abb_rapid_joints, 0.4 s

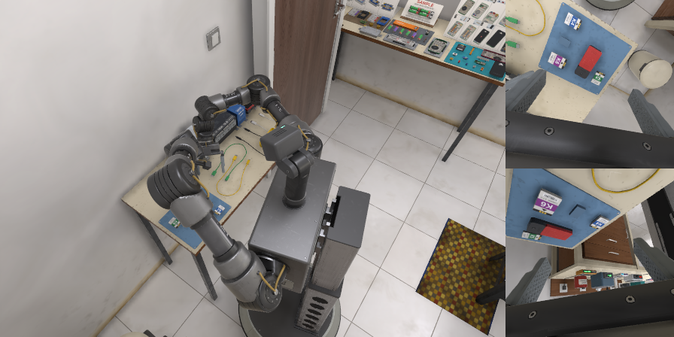R joints 89 48 -92 99 -67 37 26, 469 -213 964, -30 60 -74, -86 -51 -7, 110. L joints 140 -11 -125 95 -39 45 -158, 454 -51 1100, 0 0 -100, 0 100 0, 110. Torso joints 718. Base. Camera -38 522 2158, 23 -55 -81, -94 -34 -3
T_ROB_R: MoveAbsJ [89.5,48.2,-91.7,99.5,-67.3,36.9,25.7], vmax, fine, tool0;
T_ROB_R: g_MoveTo 110.0;
T_ROB_L: MoveAbsJ [139.7,-11.4,-124.5,94.9,-39.1,44.7,-158.1], vmax, fine, tool0;
T_ROB_L: g_MoveTo 110.0;
Set_torso [717.6];
Set_base [0.0,0.0,0.0];

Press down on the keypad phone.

T_ROB_R: MoveAbsJ [98.6,39.6,-104.5,96.9,-66.1,34.3,16.2], vmax, fine, tool0;
Set_base [0.1,0.0,0.0];
